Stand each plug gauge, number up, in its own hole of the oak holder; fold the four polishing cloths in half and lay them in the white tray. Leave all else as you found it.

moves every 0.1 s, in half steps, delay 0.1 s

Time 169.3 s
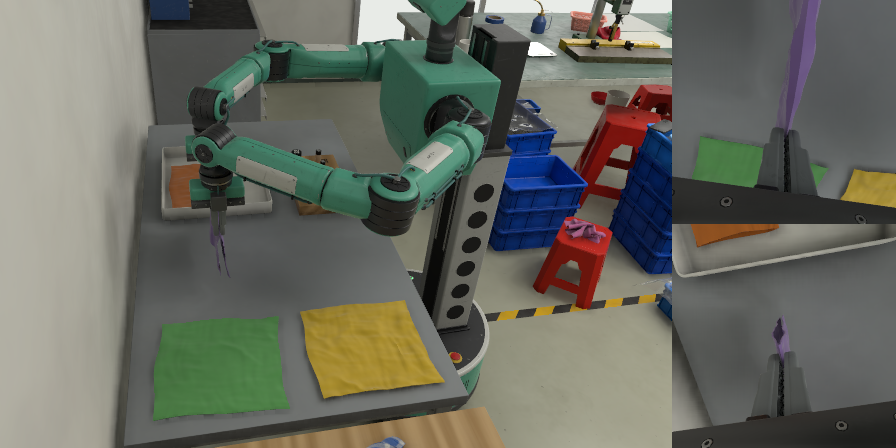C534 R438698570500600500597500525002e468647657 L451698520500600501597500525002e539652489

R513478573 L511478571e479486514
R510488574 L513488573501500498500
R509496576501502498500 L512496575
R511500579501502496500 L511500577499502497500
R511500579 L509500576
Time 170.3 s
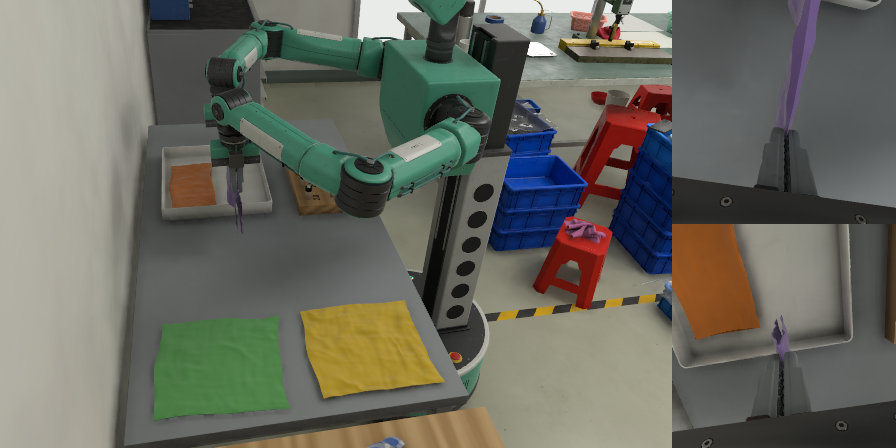C534 R443694608503600500597497524002e460645698 L455694558502600501597498524002e527650498

R509500578503500497500 L510500574501500498500
R509498576 L510500574501502496500
R509498576 L512502575
R511500577501500498500 L510502574
R511500577501502496500 L510500574501500498500
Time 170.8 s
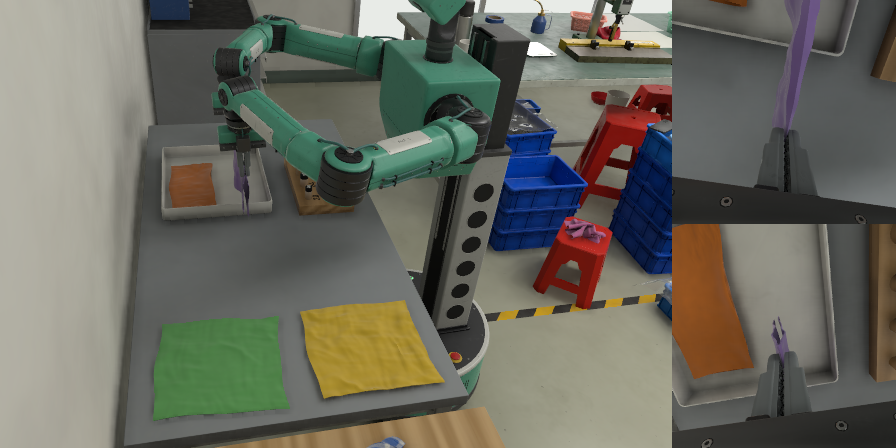C534 R445694628504600501597496524002e463646717 L457695578504600501597496523002e517649507

R511500577 L510500574
R509500576 L511500573501500498500
R509500576503500499500 L510500574501500498500
R511500577503500497500 L510502574501500496500
R512506575502500494500 L513510573499500496500
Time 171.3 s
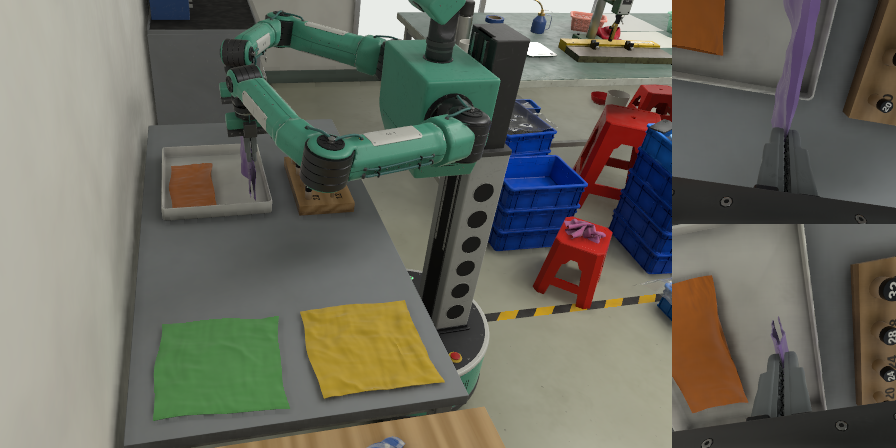C534 R448695648506600501597494523002e468648735 L459695598506600502597494523002e509649518

R513514573502500494500 L514516569500500494500
R514518563 L514520561
R513518552503500497500 L514522548501500496500
R511524531 L512528527
R509530511 L510532509
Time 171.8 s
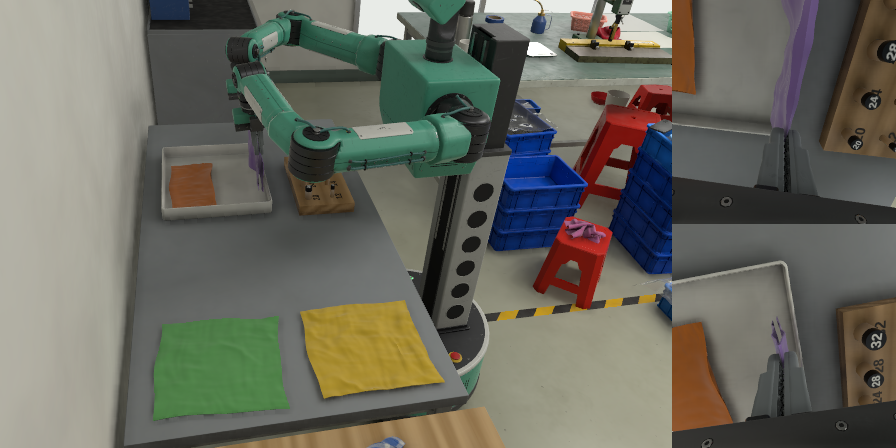C534 R451699665510599502597490523002e476651750 L462699614509600503597490523002e502651530

R506528500 L507530498
R504520499 L506522495
R504510499
L503504497
R503500499500500500500
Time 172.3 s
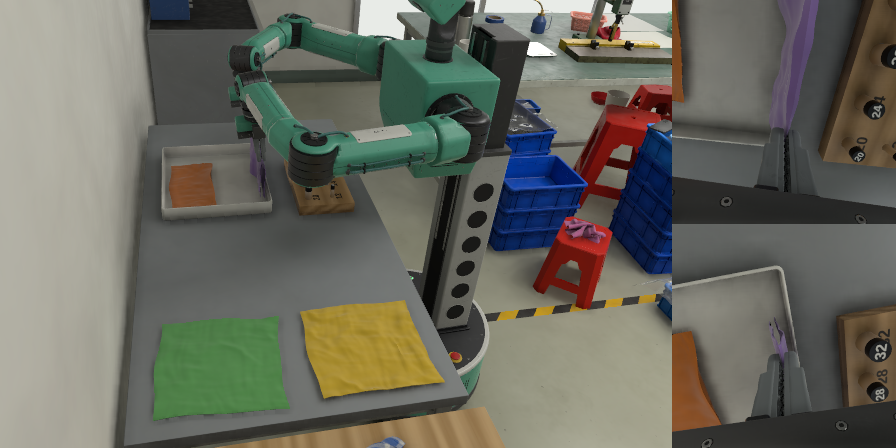C534 R452704665510599503597490523002e477654752 L464705615509600503597490523002e501654531

hold
R501498498
hold
hold
hold
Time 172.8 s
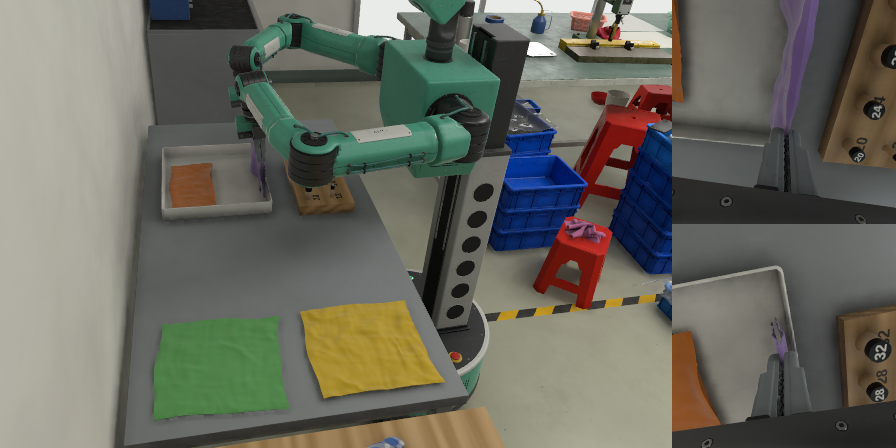C534 R452705666510599502597489523002e477654752 L464705615509600503597490523002e501654531

hold
hold
hold
hold
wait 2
R499500496 L502504492501500498500
